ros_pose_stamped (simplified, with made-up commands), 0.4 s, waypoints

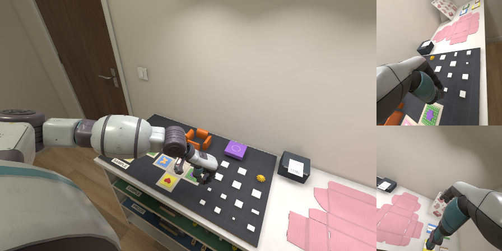R 631 -441 534, 0 0 -100, 100 0 0, 119, tips 21 -14 152, 30 130 154, 6 130 155. L 528 282 98, 0 0 -100, -76 65 0, 0, tips 22 -44 153, 25 -67 155, 9 -56 79. Base. Head 39 37. Camera 140 55 724, 62 51 -60, 63 -77 0
right_pose: {position: {x: 0.6314, y: -0.4415, z: 0.5337}, orientation: {x: -0.706, y: -0.708, z: -0.001, w: 0.001}}
right_gripper: {position: 0.1190}
right_thumb: {thumb_x: 0.0213, thumb_y: -0.0136, thumb_z: 0.1519}
right_index: {index_x: 0.0299, index_y: 0.1296, index_z: 0.1536}
right_middle: {middle_x: 0.0058, middle_y: 0.1303, middle_z: 0.1545}
left_pose: {position: {x: 0.5276, y: 0.2819, z: 0.0983}, orientation: {x: -0.419, y: 0.908, z: -0.002, w: 0.001}}
left_gripper: {position: 0.0000}
left_thumb: {thumb_x: 0.0215, thumb_y: -0.0440, thumb_z: 0.1528}
left_index: {index_x: 0.0251, index_y: -0.0669, index_z: 0.1550}
left_middle: {middle_x: 0.0089, middle_y: -0.0559, middle_z: 0.0791}
base: {forward: 0.0000, left: 0.0000, turn_left: 0.000}
head: {pan: 0.687, tilt: 0.647}

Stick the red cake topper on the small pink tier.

right_pose: {position: {x: 0.6311, y: -0.4416, z: 0.5351}, orientation: {x: -0.706, y: -0.708, z: 0.000, w: 0.000}}
right_thumb: {thumb_x: 0.0212, thumb_y: -0.0135, thumb_z: 0.1519}
left_pose: {position: {x: 0.5425, y: 0.3798, z: 0.1019}, orientation: {x: -0.418, y: 0.909, z: -0.002, w: 0.000}}
left_thumb: {thumb_x: 0.0226, thumb_y: -0.0524, thumb_z: 0.1507}
left_index: {index_x: 0.0263, index_y: -0.0587, index_z: 0.1521}
left_middle: {middle_x: 0.0088, middle_y: -0.0557, middle_z: 0.0792}
base: {forward: -0.0006, left: 0.0002, turn_left: 0.001}
head: {pan: 0.676, tilt: 0.647}
